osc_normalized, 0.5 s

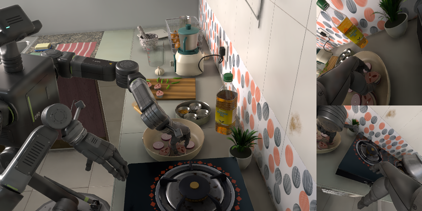R 434 -246 984, 0 0 -100, 100 0 0, 96, tips 15 -12 123, 21 106 124, 4 106 125, -13 107 122, -28 104 102. L 611 46 837, -1 0 -100, -62 -78 0, 20, tips 15 -21 124, 15 -70 125, 6 -43 70, -10 -41 63, -21 -40 56. Base. Camera 763 -860 1631, -21 81 -54, 98 20 -7

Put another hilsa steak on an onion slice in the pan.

[-0.001, 0.003, 0.001, 0.000, 0.000, 0.000, -1.00, 0.000, 0.000, 0.000, 0.000, 0.000, 0.000, 0.000, 0.000, 0.000, 0.000, 0.000, 0.000, 0.000, 0.000, 0.000, 0.001, -0.004, -0.033, 0.003, 0.002, -0.013, 0.88, 0.000, 0.000, 0.000, 0.000, 0.000, 0.000, 0.000, 0.000, 0.000, 0.000, 0.000, 0.000, 0.000, 0.000, 0.000, 0.000, 0.000, 0.000]
